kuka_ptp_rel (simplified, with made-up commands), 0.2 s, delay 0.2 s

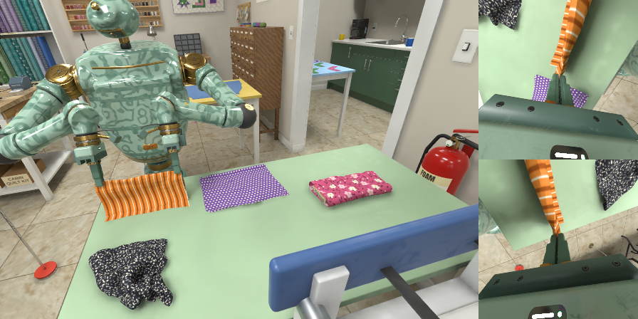R joints 65 34 -64 128 104 -138 41, 431 -129 918, 30 -1 -95, 95 -1 30, 2. L joints 66 32 -66 127 102 -137 41, 433 111 916, 32 0 -95, -95 1 -32, 2. Torso joints 290. Base. Camera 1131 165 1338, -84 19 -51, 25 97 -5

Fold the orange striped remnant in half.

R: PTP_REL {A1 2.19, A2 -1.95, A3 0.99, A4 -7.26, A5 2.61, A6 0.27, A7 -4.44}
R: GRIP(3.4)
L: PTP_REL {A1 1.53, A2 -1.87, A3 1.60, A4 -6.91, A5 1.74, A6 0.56, A7 -4.84}
L: GRIP(3.4)
